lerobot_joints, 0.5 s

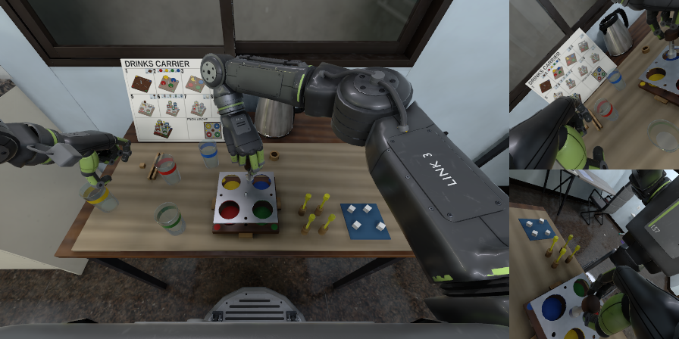R joints 96 -6 -102 53 122 -115 -145, 437 14 185, -1 0 -100, -89 -45 0, 24, tips 15 27 124, 24 66 126, 6 67 125, -10 43 56, -22 42 51. L joints 89 91 -82 133 77 -63 31, 384 316 216, 0 0 -100, -97 25 0, 27, tips 16 -18 107, 16 -76 108, 6 -43 74, -10 -40 66, -22 -39 59. Torso joints 383. Base. Head 0 52. Camera 98 3 585, 62 0 -78, 0 -100 0
{"right_j1.pos": 95.8, "right_j2.pos": -6.1, "right_j3.pos": -101.6, "right_j4.pos": 53.3, "right_j5.pos": 122.4, "right_j6.pos": -115.1, "right_j7.pos": -145.3, "right_grip.pos": 25, "right_thumb_x.pos": 14.7, "right_thumb_y.pos": 27.5, "right_thumb_z.pos": 124.2, "right_index_x.pos": 23.9, "right_index_y.pos": 66.2, "right_index_z.pos": 125.6, "right_middle_x.pos": 6.0, "right_middle_y.pos": 66.7, "right_middle_z.pos": 125.0, "right_ring_x.pos": -10.0, "right_ring_y.pos": 43.0, "right_ring_z.pos": 56.0, "right_little_x.pos": -21.7, "right_little_y.pos": 41.6, "right_little_z.pos": 51.2, "left_j1.pos": 89.1, "left_j2.pos": 90.5, "left_j3.pos": -81.8, "left_j4.pos": 132.6, "left_j5.pos": 76.7, "left_j6.pos": -62.9, "left_j7.pos": 31.1, "left_grip.pos": 28, "left_thumb_x.pos": 16.5, "left_thumb_y.pos": -17.5, "left_thumb_z.pos": 106.6, "left_index_x.pos": 16.1, "left_index_y.pos": -76.3, "left_index_z.pos": 107.8, "left_middle_x.pos": 6.2, "left_middle_y.pos": -43.2, "left_middle_z.pos": 74.2, "left_ring_x.pos": -10.1, "left_ring_y.pos": -40.3, "left_ring_z.pos": 66.0, "left_little_x.pos": -21.7, "left_little_y.pos": -38.8, "left_little_z.pos": 59.4, "t1.pos": 382.9, "forward.pos": 0.0, "left.pos": 0.0, "turn_left.pos": 0.0, "pan.pos": 0.0, "tilt.pos": 51.6}

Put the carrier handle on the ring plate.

{"right_j1.pos": 97.6, "right_j2.pos": -8.5, "right_j3.pos": -103.2, "right_j4.pos": 63.1, "right_j5.pos": 118.6, "right_j6.pos": -114.8, "right_j7.pos": -155.0, "right_grip.pos": 10, "right_thumb_x.pos": 16.0, "right_thumb_y.pos": 41.5, "right_thumb_z.pos": 120.3, "right_index_x.pos": 22.7, "right_index_y.pos": 58.1, "right_index_z.pos": 123.5, "right_middle_x.pos": 5.9, "right_middle_y.pos": 60.3, "right_middle_z.pos": 123.0, "right_ring_x.pos": -10.3, "right_ring_y.pos": 42.4, "right_ring_z.pos": 56.2, "right_little_x.pos": -21.1, "right_little_y.pos": 40.8, "right_little_z.pos": 51.9, "left_j1.pos": 88.9, "left_j2.pos": 90.4, "left_j3.pos": -82.0, "left_j4.pos": 132.6, "left_j5.pos": 76.4, "left_j6.pos": -62.8, "left_j7.pos": 31.3, "left_grip.pos": 29, "left_thumb_x.pos": 16.4, "left_thumb_y.pos": -17.5, "left_thumb_z.pos": 106.5, "left_index_x.pos": 15.9, "left_index_y.pos": -76.9, "left_index_z.pos": 107.7, "left_middle_x.pos": 6.2, "left_middle_y.pos": -43.7, "left_middle_z.pos": 73.7, "left_ring_x.pos": -10.2, "left_ring_y.pos": -40.4, "left_ring_z.pos": 65.9, "left_little_x.pos": -20.7, "left_little_y.pos": -38.6, "left_little_z.pos": 58.8, "t1.pos": 384.2, "forward.pos": 0.0, "left.pos": 0.1, "turn_left.pos": 0.0, "pan.pos": -0.1, "tilt.pos": 51.5}
